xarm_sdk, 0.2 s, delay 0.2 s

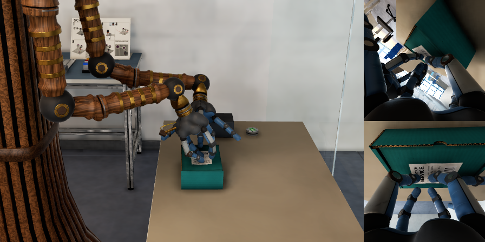R 562 -5 900, 42 1 -91, 63 71 30, 35, tips 0 -27 178, 27 0 179, 0 27 179, -27 0 179. L 543 88 912, 1 -82 -57, -1 57 -82, 11, tips 0 16 178, 143 0 160, 0 -15 179, -146 0 157. Base. Camera 518 -1684 1702, -3 93 -37, 100 3 0
right.set_servo_cartesian([561.8, -5.1, 900.4, 161.6, 17.3, 132.9])
right.set_gripper_position(151)
right.move_thumb(0.0, -27.5, 178.4)
right.move_index(27.4, -0.4, 178.9)
right.move_middle(-0.1, 26.7, 178.5)
right.move_ring(-26.6, 0.0, 178.7)
left.set_servo_cartesian([542.7, 88.5, 911.7, -124.9, -0.2, -179.3])
left.set_gripper_position(50)
left.move_thumb(0.0, 15.8, 178.5)
left.move_index(143.2, 0.1, 160.1)
left.move_middle(0.0, -15.2, 178.7)
left.move_ring(-146.3, 0.2, 157.2)
base.move(0.0, 0.0, 0.0)

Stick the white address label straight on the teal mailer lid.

right.set_servo_cartesian([560.6, 19.4, 909.2, 161.8, 17.4, 133.7])
right.set_gripper_position(191)
right.move_thumb(0.0, -36.0, 182.8)
right.move_index(36.8, -4.8, 183.1)
right.move_middle(0.0, 27.1, 178.7)
right.move_ring(-26.4, 0.0, 178.8)
left.set_servo_cartesian([540.1, 140.0, 935.9, -129.8, 1.2, -176.9])
left.set_gripper_position(58)
left.move_thumb(0.0, 17.4, 178.5)
left.move_index(145.9, 0.2, 157.5)
left.move_middle(0.0, -17.4, 178.8)
left.move_ring(-145.5, 0.2, 157.7)
base.move(0.0, 0.1, 0.0)
